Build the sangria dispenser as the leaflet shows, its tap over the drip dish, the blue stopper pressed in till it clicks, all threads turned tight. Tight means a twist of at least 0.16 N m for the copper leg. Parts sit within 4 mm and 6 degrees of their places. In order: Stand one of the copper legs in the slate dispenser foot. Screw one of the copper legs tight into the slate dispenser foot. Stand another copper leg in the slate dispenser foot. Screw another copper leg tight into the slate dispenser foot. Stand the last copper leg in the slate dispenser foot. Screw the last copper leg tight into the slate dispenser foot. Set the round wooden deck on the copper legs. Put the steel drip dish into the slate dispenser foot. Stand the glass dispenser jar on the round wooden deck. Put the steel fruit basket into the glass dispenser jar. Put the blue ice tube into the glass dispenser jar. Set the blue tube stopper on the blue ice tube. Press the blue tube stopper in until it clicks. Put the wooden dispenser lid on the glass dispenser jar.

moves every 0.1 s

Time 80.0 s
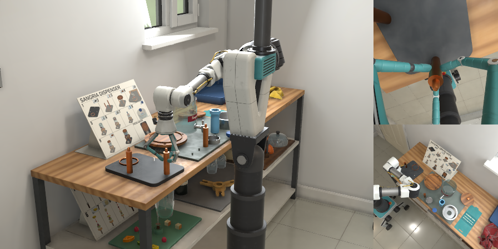C519 R481703700500600500600500506019t500485666i514508666m486509666e543611764

R500498498500554500500
R501498499501566501500t500513492i483491490m516490490
R500498499501570501500t500511494i486492492m513491492
R500498499501571500500t500512493i484491491m515490491
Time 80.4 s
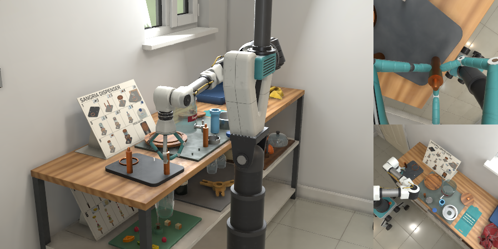C519 R481703700500600500585500447019t500484666i514508666m486509666e545615763

R500498499500572500500t500514492i482490490m517489489
R500498499500572500500t500515491i481490488m518489488e509513498
R500498499500572500500
R500498499501572500500
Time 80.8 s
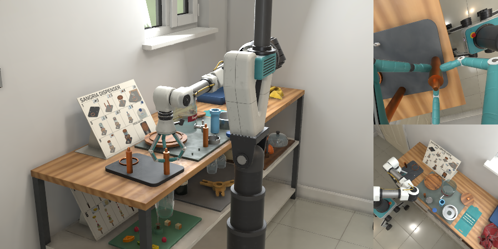C519 R481703700500600499509499400019t500485666i514508666m486509666e548621762

R500498499501572500500
R500498499501571500500
R500498499501571500500
R500498499500571500500e508514495
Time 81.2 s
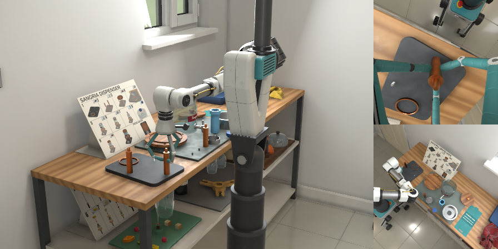C519 R481703700500600500433500425019t500485666i514508666m486509666e550627760

R500498499500572500500
R500498499500572500500
R500498499501572500500
R500498499501572500500
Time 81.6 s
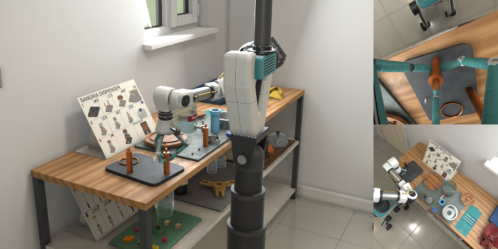C519 R481703700500600500401500488019t500485666i514508666m486509666e552632757

R500498499500572500500e507517492
R501498499500572500500
R501498499500571500500
R500498499500571500500
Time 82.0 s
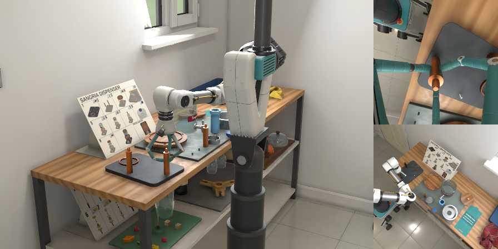C519 R481703700500600500423500564019t500485666i514508666m486509666e554639754

R501498499500566500500
R501498499500558500500e507515490
R501498499500543500500
R501498499500525500500t500514492i481491488m517488488
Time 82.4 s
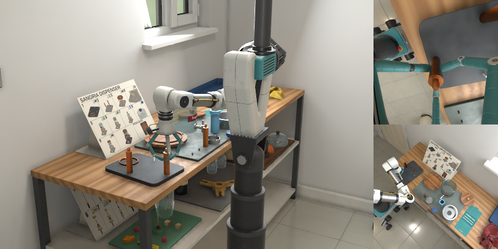C519 R481703700500600500485500599019t500485666i514508666m486509666e556645750

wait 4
Rt500507497i490495495m509494495
Rt500499500i499500500m501500500
Ri501500500m499500500
Rt500499499i501501500m499501500
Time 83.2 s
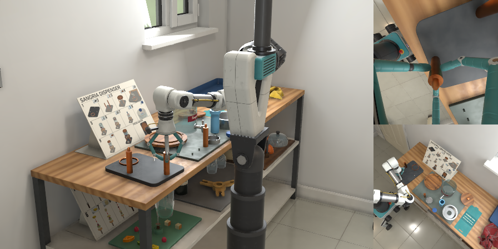C519 R481703700500600500491500600022t500482667i515508667m485509667e556645749

Rt500499500i501501500m498501500
Rt500498500i502501500m498501500
Rt500495500i504503500m496502500
R500499498t500495500m496502500
Rt500498501
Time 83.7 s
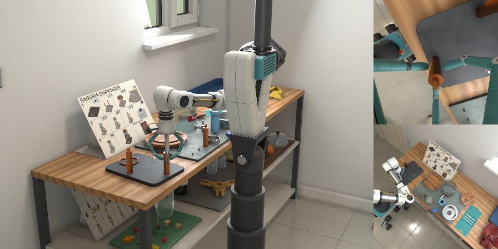C519 R481703700500600500490500600032t500477666i519511667m481511667e556645749

Rt500500501
R500499499500488500500
R500499499500466500500
R500499499500446500500
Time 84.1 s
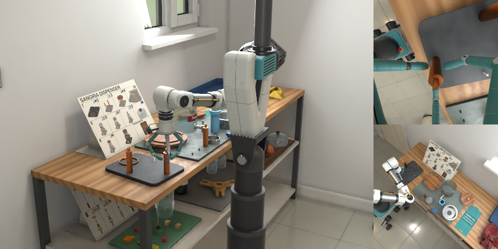C519 R481703700500600500478500598033t500477667i520512667m480512667e556644750

R500498499500434500500
R501498498500430500500e495476515
R501498498500429500500
R501499499500429500500
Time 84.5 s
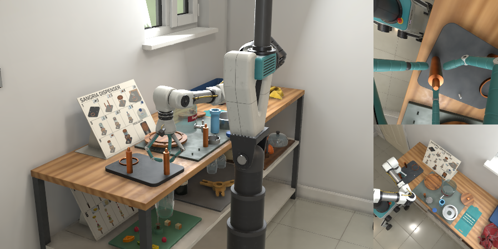C519 R481703700500600500416500555033t500477667i520512667m480512667e554637755

R500499499500429500500
R500499499500428500500
R500499499500428500500
R500499499500428500500e495479510
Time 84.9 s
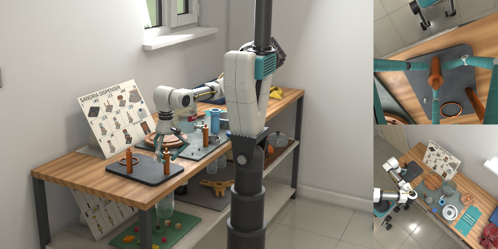C519 R481703700500600500401500486033t500477667i520512667m480512667e552631758

R500499499500429500500
R500499499500429500500
R501499499500429500500
R501499499501428500500
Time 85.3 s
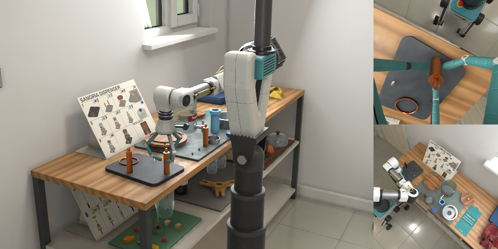C519 R481703700500600500451500413033t500477667i520512667m480512667e550625760

R501499499501428500500
R500499498500429500500e494481506
R500499498500429500500
R500498499500429500500
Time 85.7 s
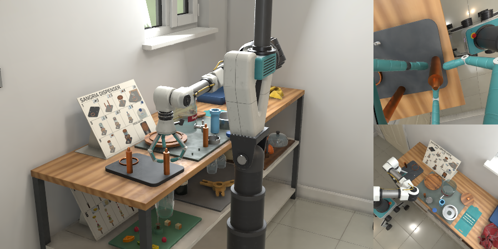C519 R481703700500600500520500402033t500477667i520512667m480512667e547620762

R501499499501428500500
R501499499500428500500
R501499499500428500500
R500498499500434500500
